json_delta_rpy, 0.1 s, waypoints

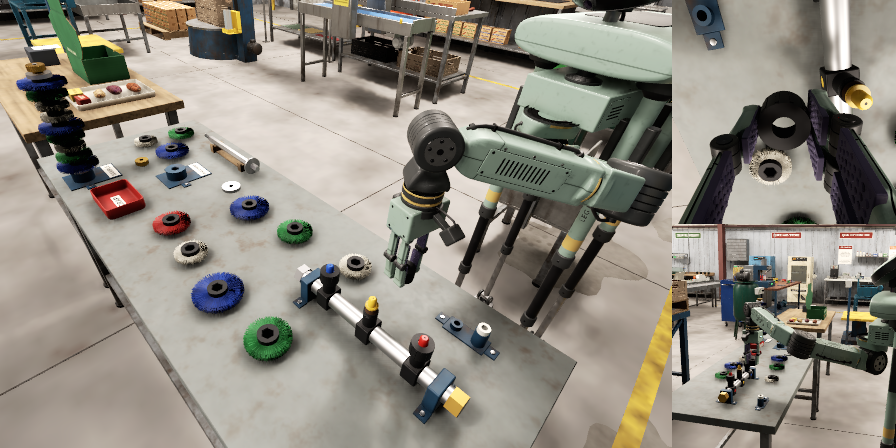R 757 120 162, 0 0 -100, 100 4 0, 36. Base. Camera 1126 441 617, -44 -66 -61, -85 52 5

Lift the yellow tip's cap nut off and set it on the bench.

{"arm": {"position": {"x": -36.0, "y": -1.4, "z": -40.0}, "rotation": {"roll": -0.2, "pitch": 0.4, "yaw": -15.4}, "grip": 0.23}}
